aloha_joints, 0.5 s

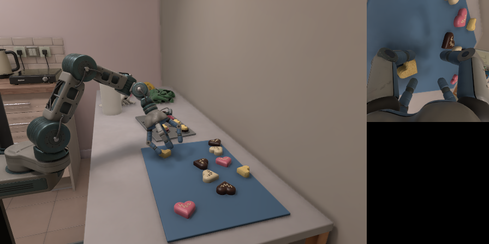R joints 43 -73 25 100 55 38 92, 622 -122 68, 33 -55 -77, -32 -83 46, 78, tips 0 -49 158, 48 0 158, 0 48 157, -49 0 158. Torso joints 578. Base. Camera 394 -1010 517, 29 89 -35, 95 -30 1
[0.754, -1.279, 0.445, 1.748, 0.952, 0.664, 1.610, 0.49, 0.000, -0.049, 0.158, 0.048, 0.000, 0.158, 0.000, 0.048, 0.157, -0.049, 0.000, 0.158, 0.578, 0.000, 0.000, 0.000]

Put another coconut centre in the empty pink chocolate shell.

[0.975, -1.361, 0.201, 1.931, 0.520, 0.475, 1.227, 0.57, 0.000, -0.055, 0.158, 0.054, 0.000, 0.158, 0.000, 0.055, 0.157, -0.054, 0.000, 0.158, 0.578, 0.000, 0.000, 0.000]
